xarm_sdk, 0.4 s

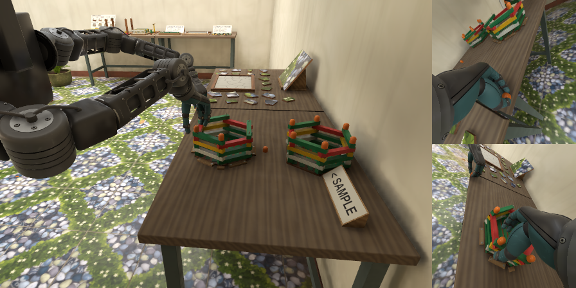R 546 130 916, 0 0 -100, 51 86 0, 61, tips 15 9 125, 24 84 125, 7 84 125, -10 40 66. L 474 551 817, 0 0 -100, -70 71 0, 10, tips 16 -32 124, 24 -57 125, 6 -57 125, -10 -41 63. Base. Camera 703 -652 1280, -10 87 -48, 99 11 -1
right.set_servo_cartesian([546.2, 130.4, 915.9, -180.0, 0.2, 149.5])
right.set_gripper_position(536)
right.move_thumb(14.8, 8.8, 124.5)
right.move_index(23.5, 84.4, 124.9)
right.move_middle(6.6, 84.2, 125.2)
right.move_ring(-9.8, 40.3, 65.6)
left.set_servo_cartesian([474.0, 550.8, 817.5, 179.9, 0.1, -135.3])
left.set_gripper_position(93)
left.move_thumb(15.6, -31.6, 124.1)
left.move_index(23.6, -57.1, 124.9)
left.move_middle(6.2, -57.0, 125.4)
left.move_ring(-9.5, -40.5, 62.7)
base.move(0.0, 0.0, 0.0)

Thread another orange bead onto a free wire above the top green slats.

right.set_servo_cartesian([549.5, 92.1, 957.1, -180.0, 0.2, 149.5])
right.move_thumb(14.7, 8.9, 124.5)
right.move_index(23.6, 84.7, 124.8)
right.move_middle(6.6, 84.7, 124.7)
right.move_ring(-9.8, 40.3, 65.7)
left.set_servo_cartesian([497.6, 520.3, 864.4, 179.8, 0.2, -129.5])
left.set_gripper_position(0)
left.move_thumb(16.4, -43.5, 121.0)
left.move_index(22.7, -52.3, 123.3)
left.move_middle(5.7, -50.5, 122.5)
left.move_ring(-9.5, -40.6, 58.7)
